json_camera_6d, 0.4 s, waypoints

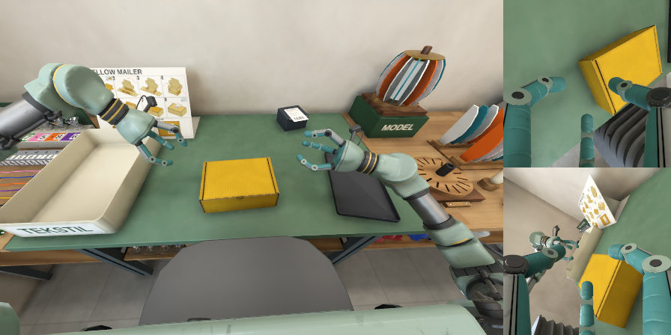R 163 -67 506, -90 -32 29, 0 67 74, 62, tips 0 -39 147, 34 19 147, -33 19 147. L -239 -53 513, 51 47 72, 82 -51 -25, 62, tips 0 39 146, 34 -19 147, -34 -20 147. Base. Camera 1330, 1 -67 -74
{"right": {"position": [0.163, -0.067, 0.506], "rotation": [0.432, -0.668, 0.606, -0.003, 0.671, 0.742], "gripper": 0.062, "thumb": [0.000, -0.039, 0.147], "index": [0.034, 0.019, 0.147], "middle": [-0.033, 0.019, 0.147]}, "left": {"position": [-0.239, -0.053, 0.513], "rotation": [-0.248, -0.718, 0.650, 0.824, -0.510, -0.248], "gripper": 0.062, "thumb": [0.000, 0.039, 0.146], "index": [0.034, -0.019, 0.147], "middle": [-0.034, -0.020, 0.147]}, "base": [0.000, 0.000, 0.000]}

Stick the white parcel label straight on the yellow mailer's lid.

{"right": {"position": [0.172, -0.065, 0.506], "rotation": [0.432, -0.666, 0.608, -0.011, 0.671, 0.742], "gripper": 0.062, "thumb": [0.000, -0.040, 0.147], "index": [0.033, 0.020, 0.147], "middle": [-0.034, 0.019, 0.147]}, "left": {"position": [-0.229, -0.055, 0.510], "rotation": [-0.247, -0.721, 0.648, 0.828, -0.504, -0.245], "gripper": 0.062, "thumb": [0.000, 0.039, 0.147], "index": [0.033, -0.019, 0.147], "middle": [-0.034, -0.020, 0.147]}, "base": [-0.018, -0.093, 0.000]}
